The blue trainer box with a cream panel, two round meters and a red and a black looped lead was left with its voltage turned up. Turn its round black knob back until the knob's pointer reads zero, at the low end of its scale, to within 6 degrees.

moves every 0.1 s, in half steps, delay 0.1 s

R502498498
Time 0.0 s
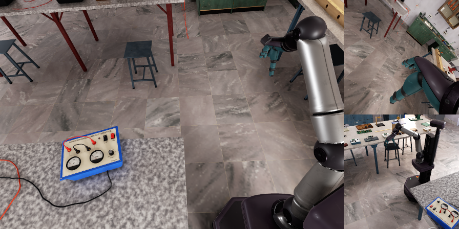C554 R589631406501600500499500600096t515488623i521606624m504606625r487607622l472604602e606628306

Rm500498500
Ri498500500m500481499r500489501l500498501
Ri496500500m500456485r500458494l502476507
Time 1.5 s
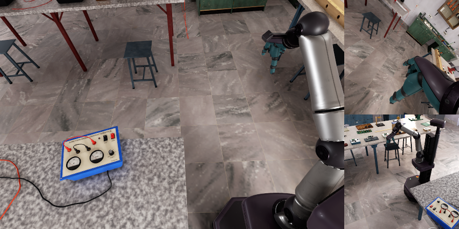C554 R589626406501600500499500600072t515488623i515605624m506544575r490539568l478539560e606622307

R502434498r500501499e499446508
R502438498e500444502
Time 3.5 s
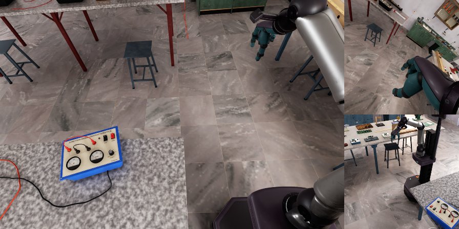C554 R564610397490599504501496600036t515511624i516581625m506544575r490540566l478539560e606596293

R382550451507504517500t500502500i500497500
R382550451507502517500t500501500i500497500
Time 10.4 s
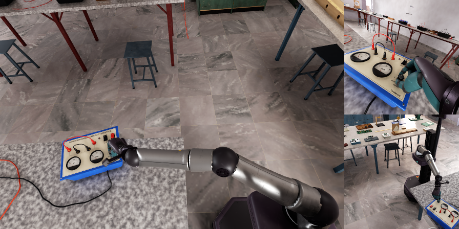C554 R409711350453588500448472581006t517533624i515562626m506545563r490541556l478541551e535654313

R500494498528448476500
R502494498530448479500
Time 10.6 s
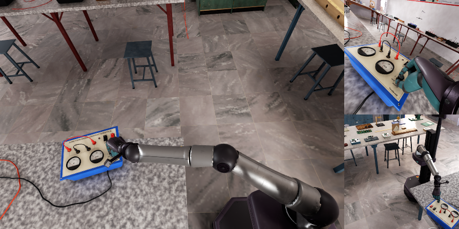C554 R409711350460592501435471570006t517533624i515562626m506545563r490543556l478542551e535656316

R502494498532448483500
R502494496534448483500
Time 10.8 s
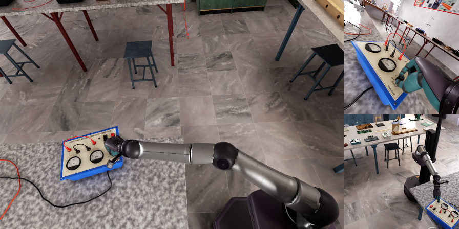C554 R409711350465594503424470557005t517533624i515562626m506545563r490543556l478542551e536657319

R502496496535448485500t498524490i506470486
R504496496537448487500
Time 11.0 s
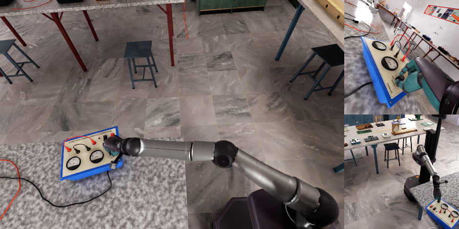C554 R409711349469595507415469543005t517533624i515562626m506545563r490543556l478542551e537659321

R504496496539450490500
R504496498541450490500
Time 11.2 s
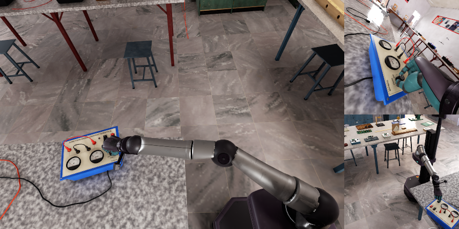C554 R409711349471595512409468527005t516533623i515562626m506545563r490543556l478542551e537661322

R504496498541452492500
R504498498541452494500
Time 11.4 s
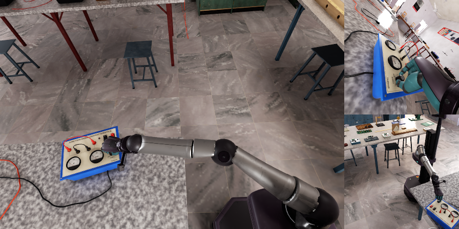C554 R409711349471594518406469511005t515533623i515562626m506545563r490543556l478542551e537662324

R506498499542452498500
R506498499542452500500
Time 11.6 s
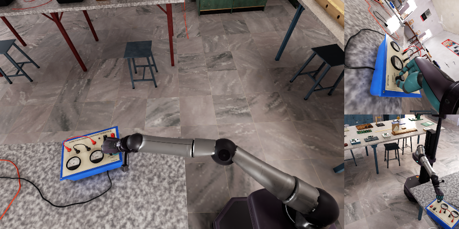C554 R409711349470592525405470495005t515533623i515561626m506545563r490543556l478542551e538663325

R506498501542452504500
R508498501542452506500
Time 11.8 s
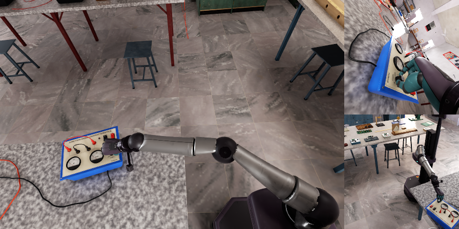C554 R409711349466589531406472479006t515532624i515561625m506545563r490543556l478542551e539664327

R508500503541450510500
R508500503539450512500
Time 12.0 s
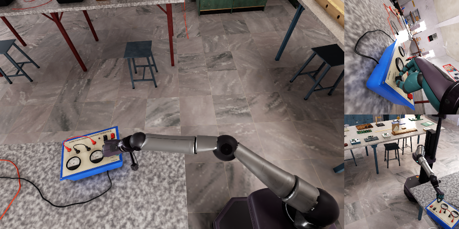C554 R409711349460585536411474463006t515532624i515561625m506545563r490543556l478542551e541666331

R508500503537450515500
R508502505535450517500
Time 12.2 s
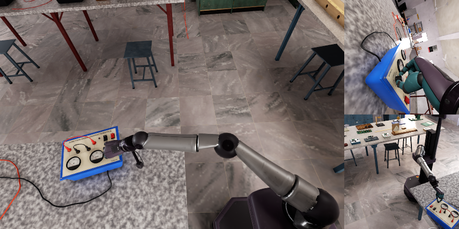C554 R410711349453579538418476448006t515532624i516560625m506545563r490543556l478542551e543668334

R507500507534448521500
R507500507532448525500
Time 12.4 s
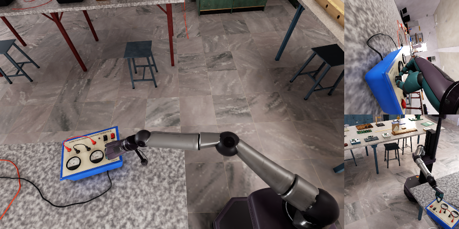C554 R410711349444574538427477435006t515532624i516560625m506545563r490543556l478542551e545673337

R507502509528448527500
R507500509522452528500i505474488
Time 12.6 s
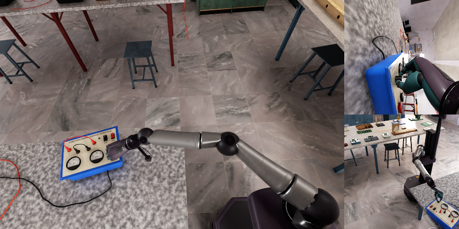C554 R410711349434567534439479424006t515531624i516559625m506545563r490543556l478542551e547679340

R505500509516460524500
R503500506510470519500
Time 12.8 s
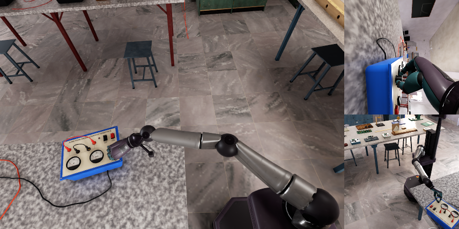C554 R410711349426560529451479416006t515531624i516560625m506545563r490543556l478542551e547684340

Rt502527489
hold
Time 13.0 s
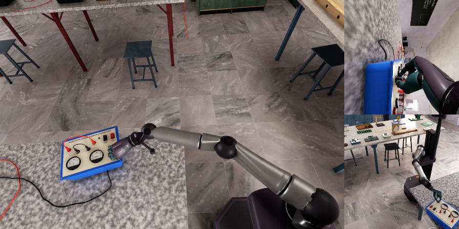C554 R410712350422557525457479412006t515532624i516560625m506545563r490543556l478542551e546686339

R500496500502498504500
hold
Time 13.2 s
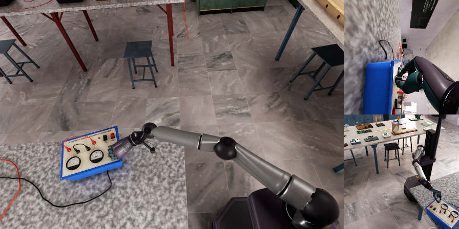C554 R410712350421556524458479412006t515532624i516560625m506545563r490543556l478542551e546686338

hold
hold
Rt500520493i503480492
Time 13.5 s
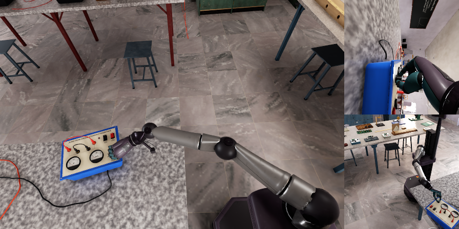C554 R410712350421556525458479412006t515531624i516560625m506545563r490543556l478542551e546686339

Rt500507498i501493498
Rt500499500i500501500
Rt500497500i500503500
Rt500496500i500505500
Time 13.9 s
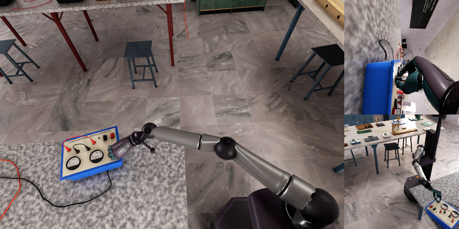C554 R410711350421556525458479412009t516529624i516562625m506545563r490543556l478542551e546686339

Rt499488500i499513500m500498503r500498504l501498503
Rt499488500i499512500m500499503r500499504l501497505
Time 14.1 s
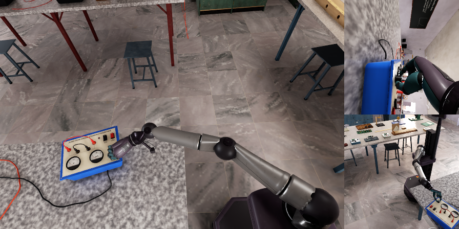C554 R410711350421556525458479412015t515525624i516567625m506545563r490542556l478542551e545686338

Rt500493500i500508500m500499509r500498507l501498506
Rt500499500i500502500m500499507
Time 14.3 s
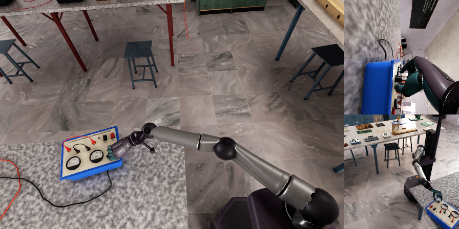C554 R410711350421556524458479412026t515518624i515574625m506544567r490541560l479539555e545686338

Rm500500506r500500503l500500504
R506494497m500500503r500500502l500500502
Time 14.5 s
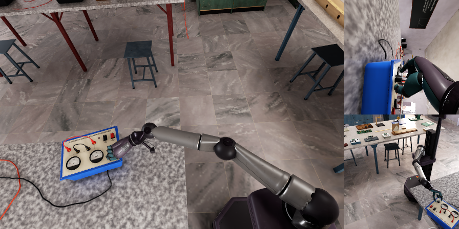C554 R410711350421556524458479412025t515519624i515574625m506543572r490541563l479539558e545686338

R521468492r500500502l500500502e522492526
R541442486r500500502e547480553
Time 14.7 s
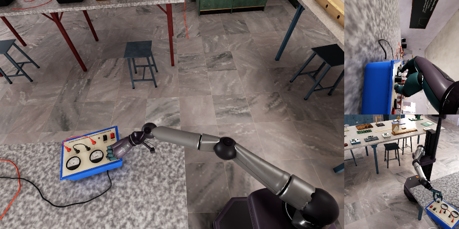C554 R410710349421556525458479412025t515519624i515574625m506543573r490541564l478539559e547686340

R562422482r500500502
R575420475
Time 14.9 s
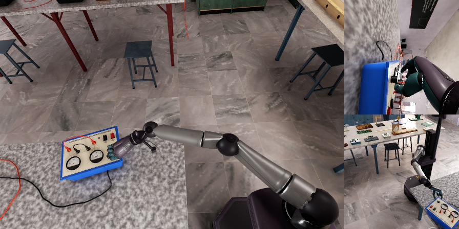C554 R414704348421556525458479412025t515519624i515574625m506543574r490541566l478539559e552684345

R581426471
R587436468
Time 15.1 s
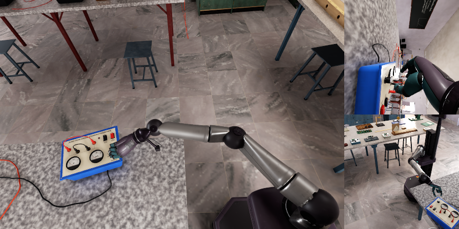C554 R421698346420555525458479412025t515519624i515574625m506543574r490541566l478539559e560679351

R591442466
R589450466
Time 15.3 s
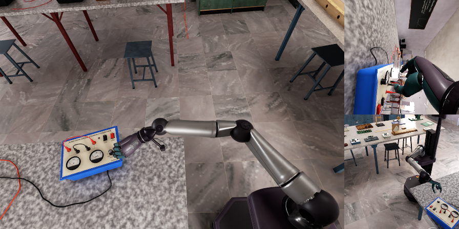C554 R428693344420555525458479412025t515519624i515574625m506543574r490541566l478539559e567674356

R567466474500498498500
R537482485
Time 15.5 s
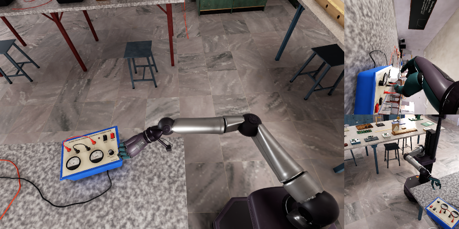C554 R434689341420555525458479412025t515519624i515574625m506543574r490541566l478539559e573670359

hold
hold
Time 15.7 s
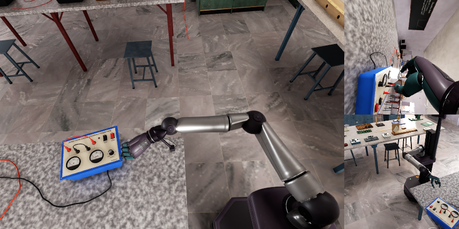C554 R436689341421556525458479411025t515519624i515574625m506543574r490541566l478539559e575669359

hold
hold
hold
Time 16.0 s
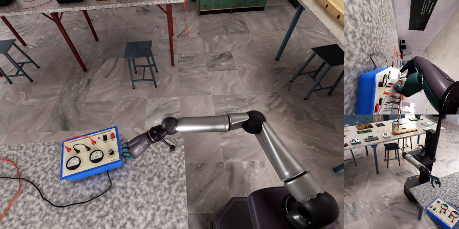C554 R436689341421556524458479411025t515519624i515574625m506543574r490541566l478539559e575669359

R504496498
R504494496
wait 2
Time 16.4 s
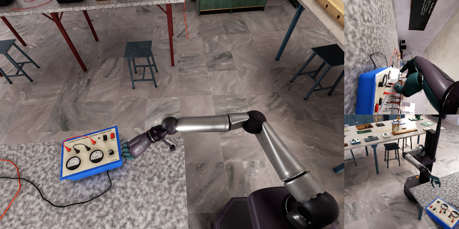C554 R436689341421556524458479411025t515519624i515574625m506543574r490541566l478539559e575668359

hold
hold
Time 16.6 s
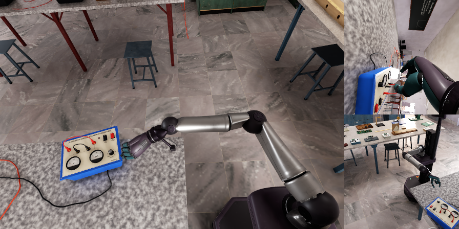C554 R436688341421556524458479411025t515519624i515574625m506543574r490541566l478539559e575668359

hold
hold
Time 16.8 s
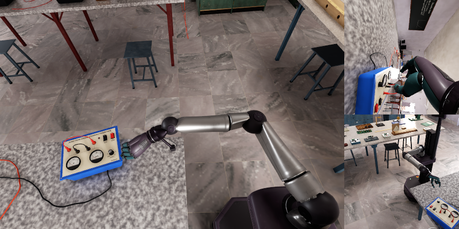C554 R436688341421556524458479411025t515519624i515574625m506543574r490541566l478539559e575668359

hold
hold
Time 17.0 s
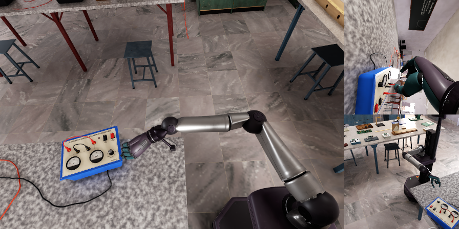C554 R436688341421556524458479411025t515519624i515574625m506543574r490541566l478539559e575668359

hold
hold
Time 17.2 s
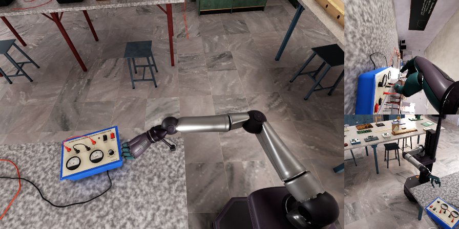C554 R436688341421556524458479411025t515519624i515574625m506543574r490541566l478539559e575668359

done
